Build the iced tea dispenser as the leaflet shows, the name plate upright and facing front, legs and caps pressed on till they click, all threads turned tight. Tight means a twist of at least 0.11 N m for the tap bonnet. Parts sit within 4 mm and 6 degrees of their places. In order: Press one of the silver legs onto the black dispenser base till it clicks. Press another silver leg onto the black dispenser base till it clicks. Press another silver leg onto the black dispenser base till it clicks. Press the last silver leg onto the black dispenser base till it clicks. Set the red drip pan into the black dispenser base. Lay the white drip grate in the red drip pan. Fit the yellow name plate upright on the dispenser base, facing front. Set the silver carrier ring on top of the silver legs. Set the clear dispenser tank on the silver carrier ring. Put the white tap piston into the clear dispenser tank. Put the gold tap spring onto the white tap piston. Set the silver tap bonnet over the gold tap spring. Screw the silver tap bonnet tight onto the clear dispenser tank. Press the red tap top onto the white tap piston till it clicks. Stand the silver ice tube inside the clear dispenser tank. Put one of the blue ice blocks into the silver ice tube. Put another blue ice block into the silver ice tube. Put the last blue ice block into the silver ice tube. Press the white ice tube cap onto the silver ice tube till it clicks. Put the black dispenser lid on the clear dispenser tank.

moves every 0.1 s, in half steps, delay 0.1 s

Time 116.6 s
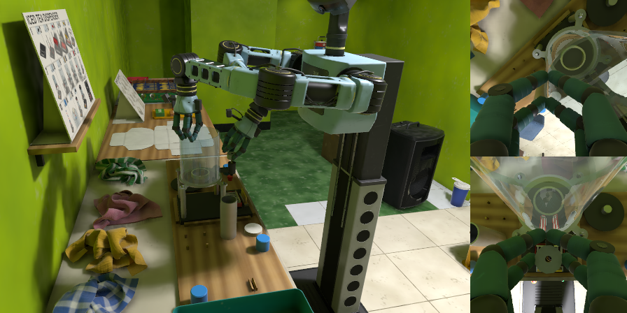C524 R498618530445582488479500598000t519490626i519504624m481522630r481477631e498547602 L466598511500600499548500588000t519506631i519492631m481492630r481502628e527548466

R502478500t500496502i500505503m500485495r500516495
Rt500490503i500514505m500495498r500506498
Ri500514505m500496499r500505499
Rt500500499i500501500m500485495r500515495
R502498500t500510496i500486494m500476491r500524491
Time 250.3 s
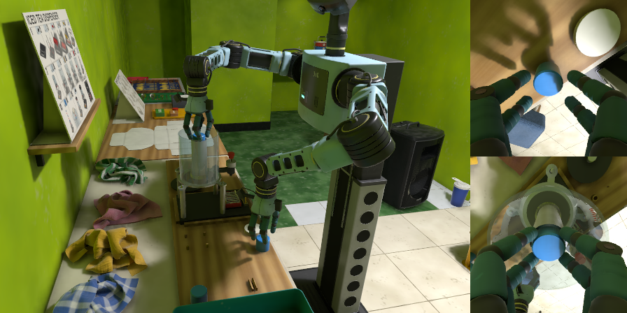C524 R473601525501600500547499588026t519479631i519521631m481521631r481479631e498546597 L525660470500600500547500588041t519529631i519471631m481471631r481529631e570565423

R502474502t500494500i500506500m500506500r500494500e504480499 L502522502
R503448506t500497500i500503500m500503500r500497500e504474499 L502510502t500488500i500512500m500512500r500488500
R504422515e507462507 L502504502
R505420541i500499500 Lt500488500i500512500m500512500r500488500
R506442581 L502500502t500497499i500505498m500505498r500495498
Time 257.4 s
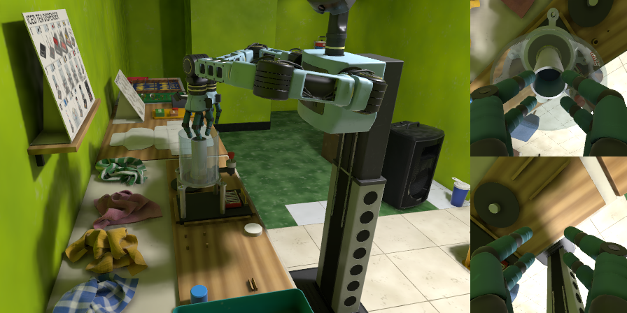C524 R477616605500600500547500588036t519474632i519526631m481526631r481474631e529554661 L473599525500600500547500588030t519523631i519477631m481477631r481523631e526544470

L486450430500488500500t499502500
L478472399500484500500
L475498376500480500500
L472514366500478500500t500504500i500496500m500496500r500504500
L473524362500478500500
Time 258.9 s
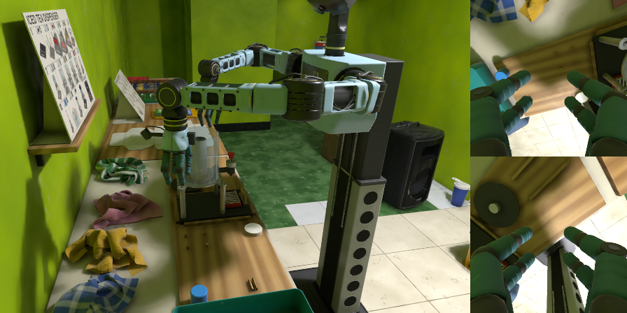C524 R477616605500600500547500588036t519474632i519526631m481526631r481474631e529555661 L465608459500600500511499599041t519529631i519471631m481471631r481529631e540550442

L542574386500478500500e539530460
L546576389500478502500
L546576391500480502500
L547580393500480502500
L545586399498478500500
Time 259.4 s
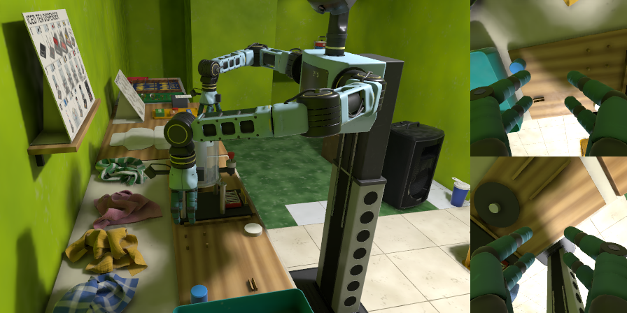C524 R477616605500600500547500588036t519474632i519526631m481526631r481474631e529554661 L472623436500600500496500600041t519529631i519471631m481471631r481529631e549556434

L540596408498478500500
L534606422498480500500
L527610441500484502500
L519606460500488502500
L513588477
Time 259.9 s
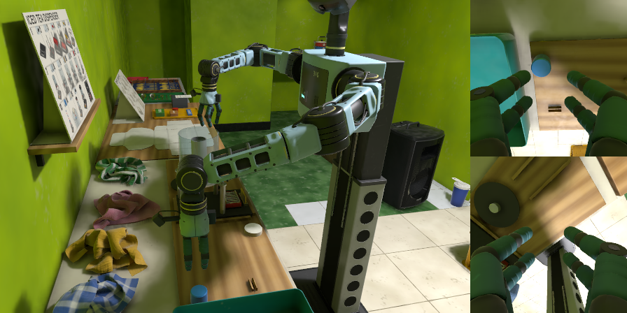C524 R477616605500600500547500588036t519474632i519526631m481526631r481474631e529554661 L480643418500600500482500598041t519529631i519471631m481471631r481529631e552564432

L507568491
L504540499
hold
L502506502
hold
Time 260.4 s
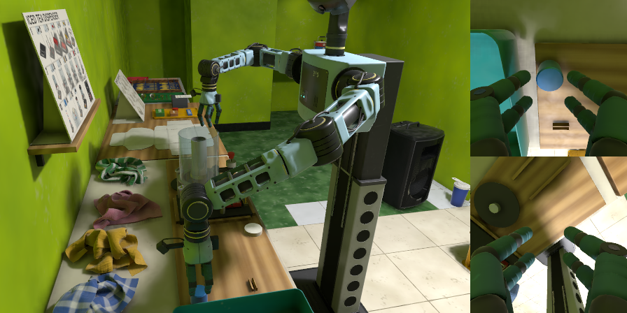C524 R477616605500600500547500588036t519474632i519526631m481526631r481474631e529554661 L481656415500600501479499598041t519529631i519471631m481471631r481529631e549571435

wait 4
L502498502
hold
L501498504
hold
hold
hold
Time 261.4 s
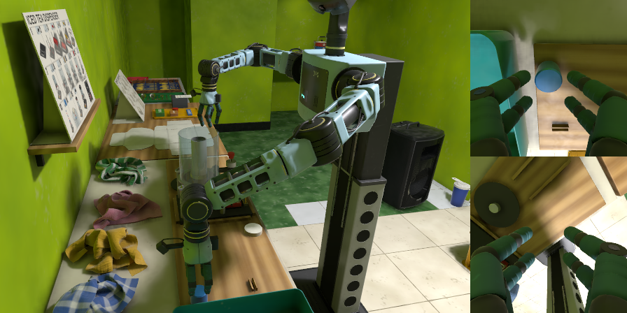C524 R477616605500600500547500588036t519474632i519526631m481526631r481474631e529554661 L481656416500600500479500598041t519529631i519471631m481471631r481529631e549571436

L504514500
L506528501
L506540501
L504542500498500500500
L504530502
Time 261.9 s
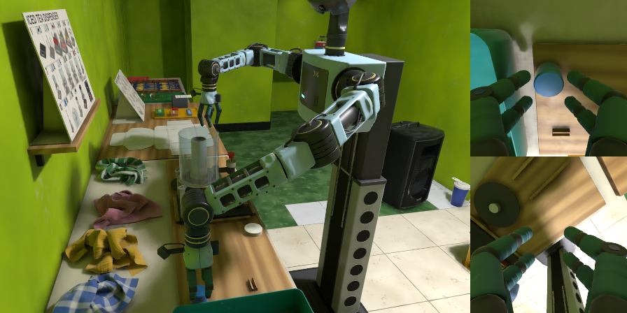C524 R477616605500600500547500588036t519474632i519526631m481526631r481474631e529554661 L481660416500600500479500598041t519529631i519471631m481471631r481529631e548573437

Lt500495500i500505500m500506500r500495500
L504506502t500489500i500511500m500512500r500488500
L502502500t500489500i500511500m500512500
Lt500495500i500505500m500505500r500495500
L502500500t500498499i500505498m500505498r500495498
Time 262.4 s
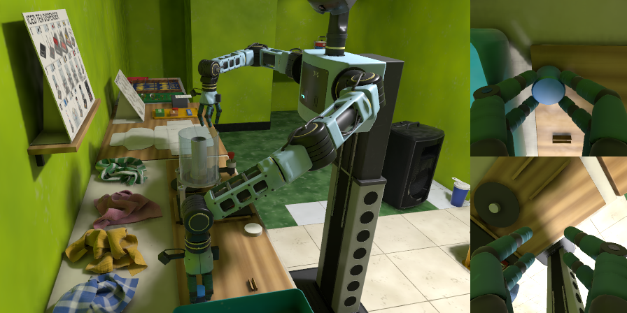C524 R477616605500600500547500588036t519474632i519526631m481526631r481474631e529554661 L481664416500600500479500598025t519520631i519479631m481480631r481521631e547576439

Lt500493497i500513495m500512495r500488495
L504498500
L503484504i500511496
L506466513r500490497
L508442529
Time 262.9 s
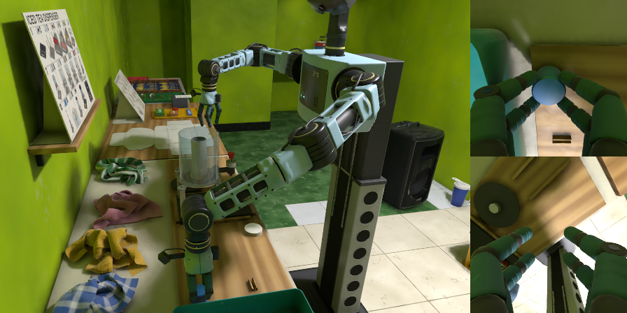C524 R477616605500600500547500588036t519474632i519526631m481526631r481474631e529554661 L481664416500600500479500598022t519519630i519481630m481482630r481519630e547576439

L516422550
L520406569t500493498i500512496m500511496r500489496
L524396584t500492497i500514495m500513495r500487495
L525392592t500491497i500515495m500515495r500485495e536440468
L526390596t499490497i500516494m500516494r500484494
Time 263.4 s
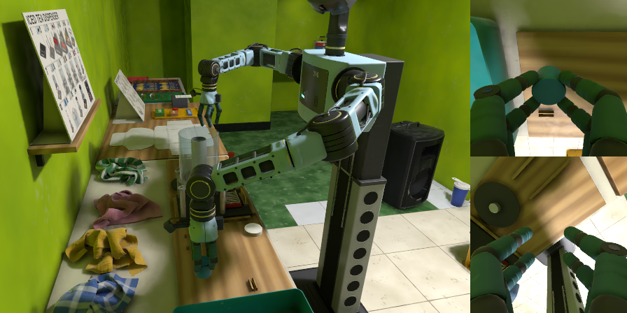C524 R477616605500600500547500588036t519474632i519526631m481526631r481474631e529554661 L483649425499600499479501598022t519519630i519481630m481482630r481519630e555566430

L526390598
R502498500 L528388598i500516494
L526390598
L526390598502500498500
L524390600
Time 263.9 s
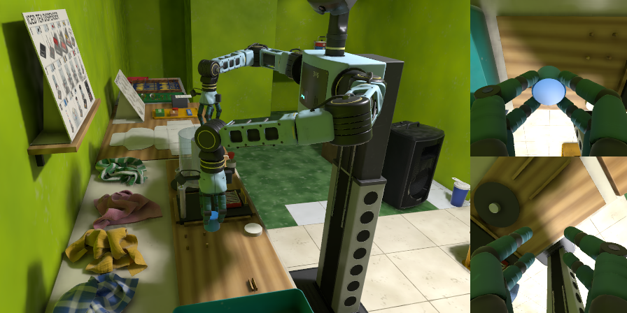C524 R477616605500600500547500588036t519474632i519526631m481526631r481474631e529555661 L488625446499600499479501598021t519519630i519481630m481482630r481518630e561556426

L520392601
L513396606e472458519
L507400610
L498406615
L491412620
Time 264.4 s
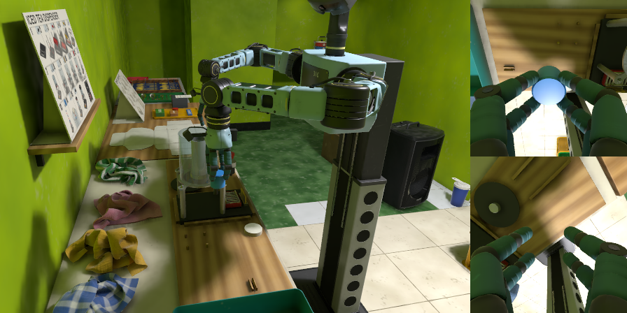C524 R477616605500600500547500588036t519474632i519526631m481526631r481474631e529554661 L491605467499600500479500598021t519519630i519481630m481482630r481518630e558548428

L483418623
L477424624
L468432625
L462438626e424462593
L456444628
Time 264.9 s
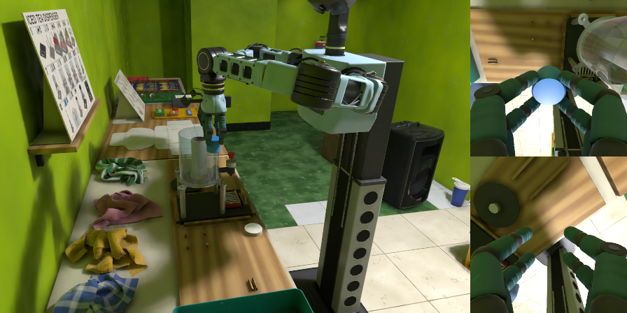C524 R477616605500600500547500588036t519474632i519526631m481526631r481474631e529554661 L487591489500600500479500598021t519519630i519481630m481482630r481518630e545541439

L454450629
L452460631
L452476627
L460512608
L470546583
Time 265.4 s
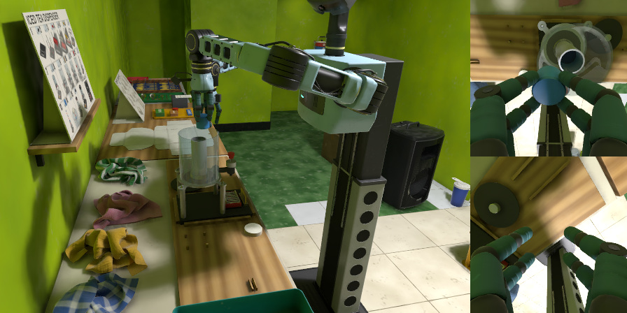C524 R477616605500600500547500588036t519474632i519526631m481526631r481474631e529554661 L476581517501600499479501598021t519519630i519481630m481482630r481518630e532535461

L482562548
L493560521
L500542504
hold
Lt500494498i500510497m500509497r500491497
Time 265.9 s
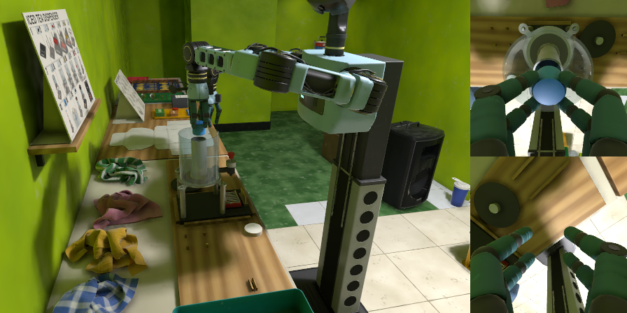C524 R477616605500600500547500588036t519474632i519526631m481526631r481474631e529554661 L473591525500600500479500598021t519519630i519481630m481482630r481518630e527540471

hold
hold
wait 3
L502498496
L503498494
hold
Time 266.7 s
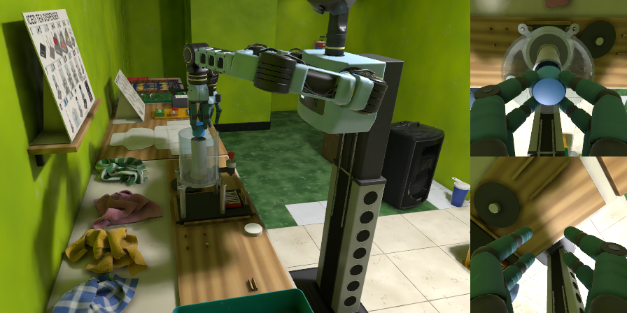C524 R477616605500600500547500588036t519474632i519526631m481526631r481474631e529554661 L473592525500600500479500598022t519519630i519481630m481482630r481519630e527540470

hold
hold
L504500499
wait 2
L504502499
L504504499498500500500
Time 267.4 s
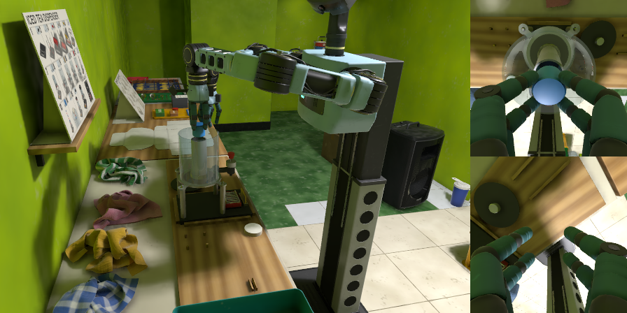C524 R477616605500600500547500588036t519474632i519526631m481526631r481474631e529554661 L473592525500600500479500598022t519519630i519481630m481482630r481519630e527540470

L504512499
L502518500
L502524500
L502526498
L504526499
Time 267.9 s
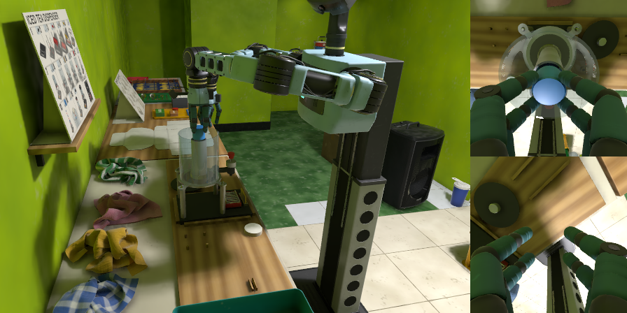C524 R477616605500600500547500588036t519474632i519526631m481526631r481474631e529554661 L473595525500600499479501598022t519519630i519481630m481482630r481519630e527541471

L504526499
L504524499
L502524498t499494498i501511496m501510497r501491497
L502518498
hold
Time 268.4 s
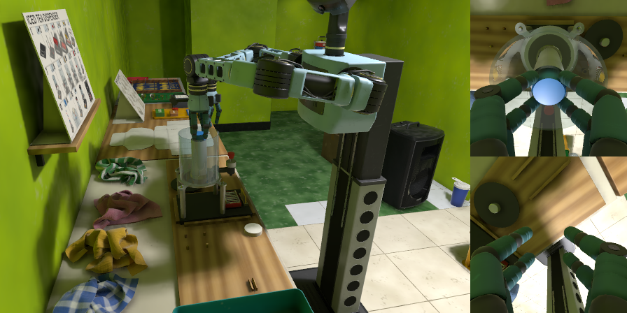C524 R477616605500600500547500588036t519474632i519526631m481526631r481474631e529554661 L473601525500600499479501598022t519519630i519481630m481482630r481519630e526544470

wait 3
Lt500497499i500506498m500505498r500495498
L502496498t501500500i500499500m500499500r500499500
Lt500502500i500498500m500498500r500502500
L504492499t500504500i500496500m500496500r500504500
L504482499m500497500
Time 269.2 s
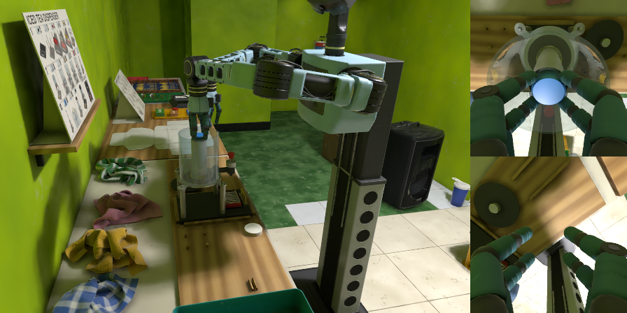C524 R477616605500600500547500588036t519474632i519526631m481526631r481474631e529554661 L473601525500600499479501598025t519520630i519479630m481480630r481520630e526544470

L506466497r500502500
L515448490m500497500r500502500
L529436479t500506501i500493501m500492501r500507501
L557446459t499514501i500486501m500485501r500515501
L584466438e543474411
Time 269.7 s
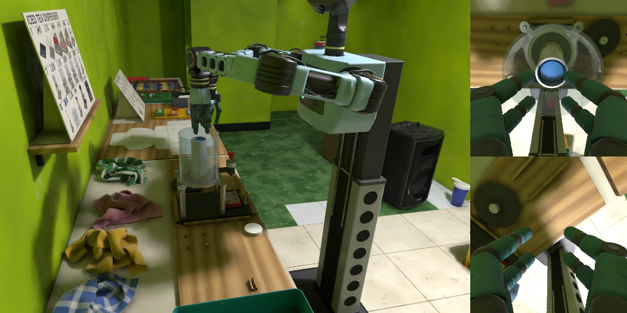C524 R477616605500600500547500588036t519474632i519526631m481526631r481474631e529554661 L475593524500600499479501598038t519527631i519473631m481473631r481526631e527541468

L604490424t500509500i500491500m500491500
L613506417
L617516418r500502500
L617522418500500498500
L615530419
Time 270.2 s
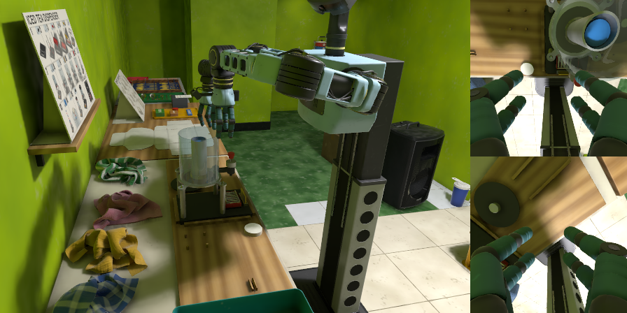C524 R477616605500600500547500588036t519474632i519526631m481526631r481474631e529554661 L495592509499600499479500598060t519539631i519462631m481462631r481538631e538538449

L612542421
L604562428
L590582437
L570604452e558542451
L549620466500500498500
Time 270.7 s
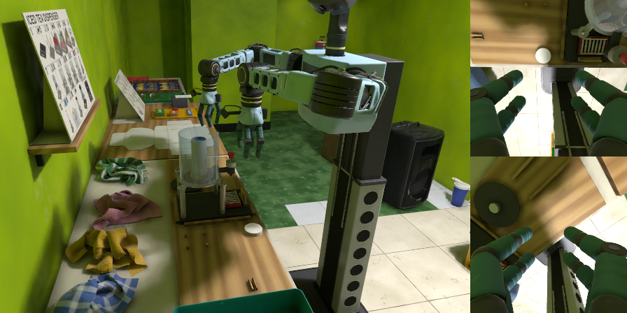C524 R477616605500600500547500588036t519474632i519526631m481526631r481474631e529554661 L514603495499600499479500598060t519539631i519462631m481462631r481538631e554544431

L530630482
L515636492
L508638497
L506638499
L504638500e476554515
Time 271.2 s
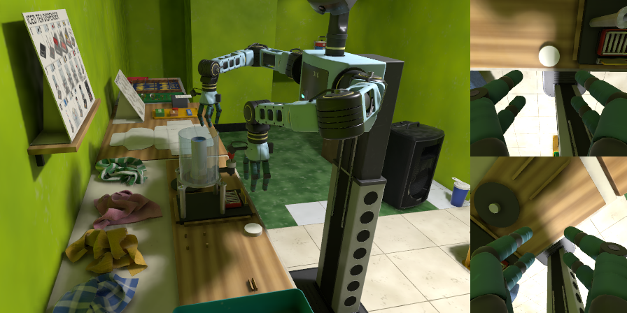C524 R477616605500600500547500588036t519474632i519526631m481526631r481474631e529555661 L519629491500600499479501598060t519539631i519462631m481462631r481538631e557554428

L504636500e476554517
L504628500e475552521
L504616500502500502500e479548520
L502594500e484542518
L502570498
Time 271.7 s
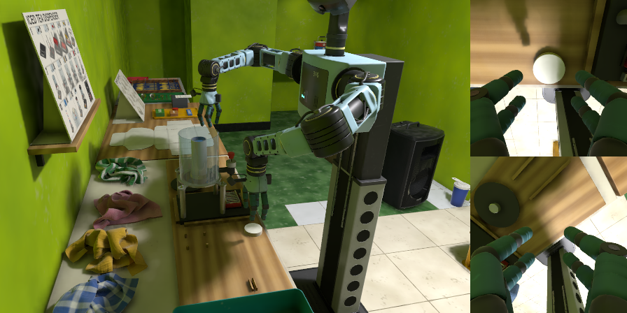C524 R477616605500600500547500588036t519474632i519526631m481526631r481474631e529555661 L519655492500600500479500598060t519539631i519462631m481462631r481538631e552564432

L502542498
hold
hold
hold
hold
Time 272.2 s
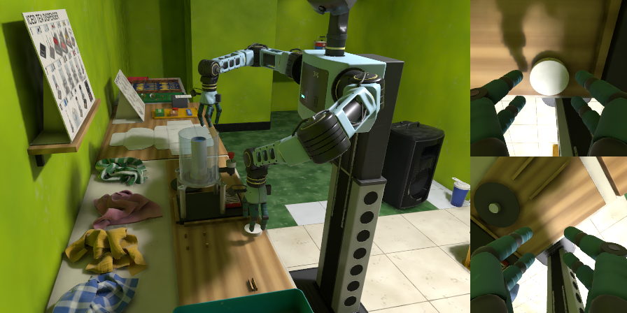C524 R477616605500600500547500588036t519474632i519526631m481526631r481474631e529555661 L519662491500600500479500598060t519539631i519462631m481462631r481538631e551569433

hold
hold
L500500502
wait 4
R499510490t500498500i500502500m500502500r500498500 L502514500
R493522479 L502530500
R485542460 L500542498
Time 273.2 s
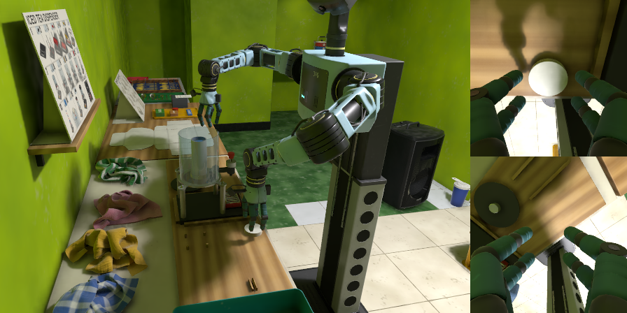C524 R477616605500600500547500588036t519474632i519526631m481526631r481474631e529555661 L519662492500600500479500598060t519539631i519462631m481462631r481538631e551569434

R479558445 L500542498
R473576428500500502500 L500530498500500500500
R468588419 Lt500494500i500506500m500506500r500494500
R466594413 L502506498t500488500i500512500m500512500r500488500
R465598409e426530412 L502504500t500488500i500512500m500512500r500488500
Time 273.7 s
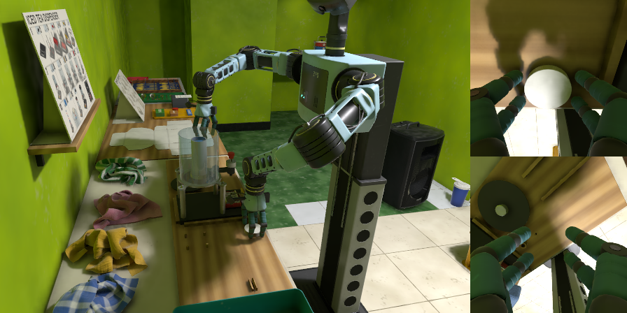C524 R472628594501600500547499588040t519472632i519528631m481528631r481472631e519557653 L519669492500600500479500598058t519537631i519463631m481463631r481537631e550573435

R465598409 Lt500496499i500507499m500507499r500493499
R465598409 Lt500484495i500526491m500527491r500473491
R466592415 Lt500469487i500546475m500547475r500454475
R469584422 L502498498t500461480i500554463m500554462r500445462
R475566439 L504486499t499463481m500553463
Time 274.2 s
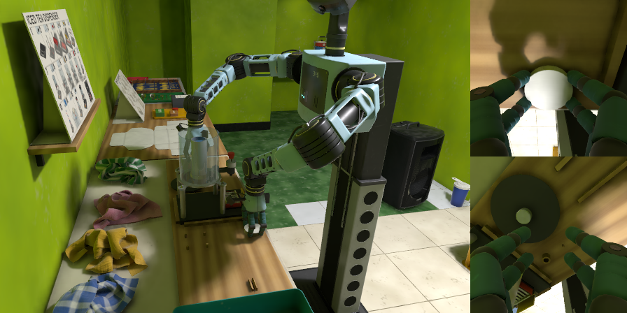C524 R464648577501600500547499588040t519472632i519528631m481528631r481472631e506564635 L519670492500600500479500598039t519528630i519472631m481472631r481529631e550573436

R484550454 L504468499t498464482m500553463
R491530473 L502440500
L502414502
R500504496 L502390502
L500374502
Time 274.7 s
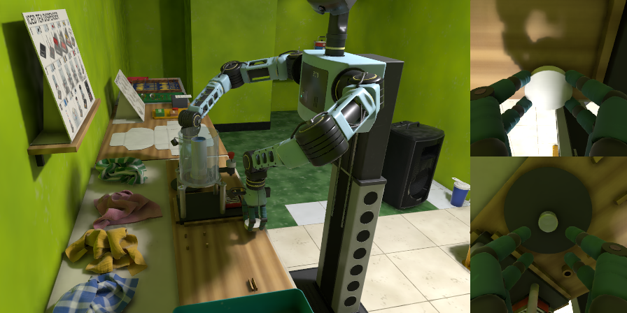C524 R461657568500600500547500588040t519472632i519528631m481528631r481472631e502570624 L519662492500600500479500598037t520526629i519472630m481472631r481528631e551569433

L498364504e517436480
L495362505e512438487
Re500502498 L493360507t498466484r500447463e509438491
L491360509e506442497
L484360514e498442504
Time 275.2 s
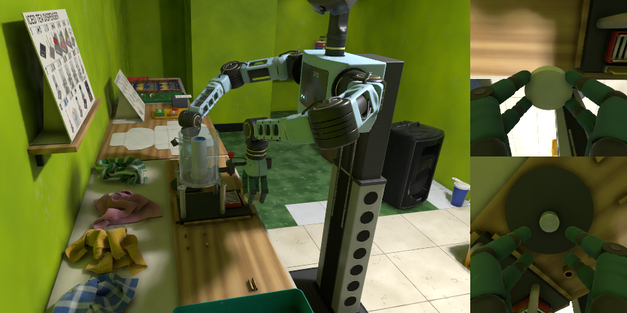C524 R461658568500600500547500588040t519472632i519528631m481528631r481472631e502570624 L518637492499600500479500598037t520526629i519472630m481472631r481528631e555558429

L480362518e491444511
L471364525e479446520
L462370530e470448529
L448378542e457448541
L433390552
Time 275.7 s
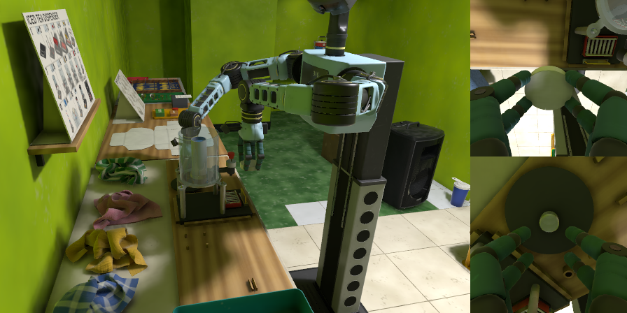C524 R461658568500600500547500588040t519472632i519528631m481528631r481472631e502570624 L513610496499600500479500598037t520526629i519472630m481472631r481528631e554547431

L418410562
L407430571
L400446576
L397454580
R502498500 L395460582
